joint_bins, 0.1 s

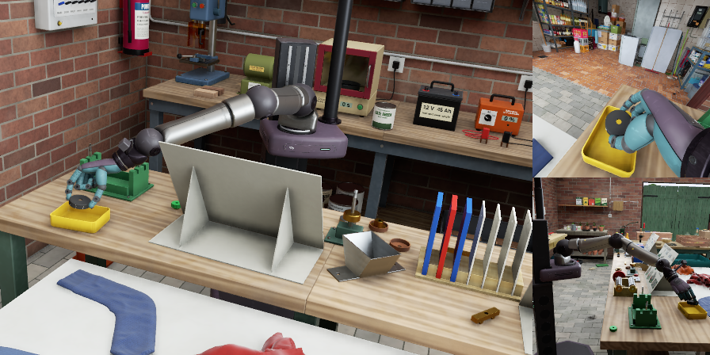R joints 33 80 -55 44 28 22 71, 535 -676 69, 42 -32 -85, -35 -92 18, 32, tips 15 15 125, 15 80 125, 6 45 63, -10 43 56, -22 42 51. Torso joints 697. Base. Camera 1991 -454 733, -91 17 -37, 15 98 9

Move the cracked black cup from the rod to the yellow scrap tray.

128 131 127 127 128 127 130 46 128 128 128 128 128 128 128 128 128 128 128 128 128 128 128 128 128 128 128
